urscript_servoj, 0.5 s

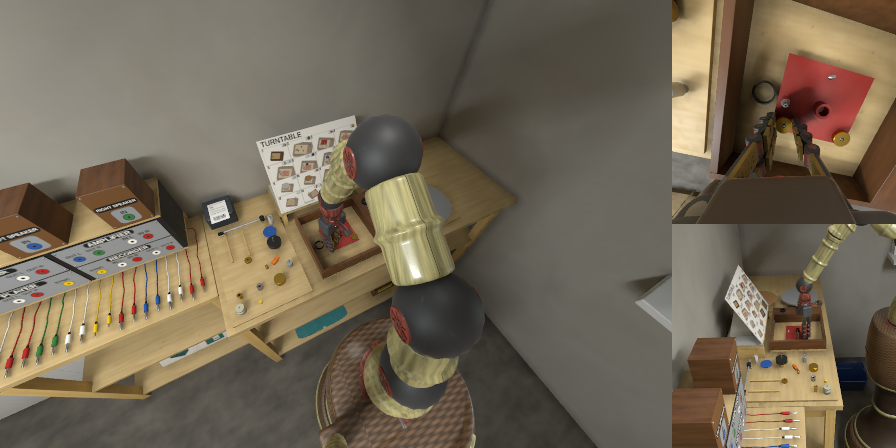R joints 5 12 38 99 -1 31 -23, 525 -41 62, -1 -1 -100, 33 -94 1, 25. Torso joints 277. Base. Camera 45 161 899, 54 -24 -80, -41 -91 0
servoj([0.0787, 0.2141, 0.6700, 1.7216, -0.0179, 0.5362, -0.4045])
rq_move(206)
set_torso([0.277])
set_base([0.000, 0.000, 0.0000])

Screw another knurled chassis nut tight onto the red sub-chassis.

servoj([0.0801, 0.2212, 0.6688, 1.7131, -0.0112, 0.5475, -0.0366])
rq_move(223)
set_base([0.000, 0.000, -0.0001])
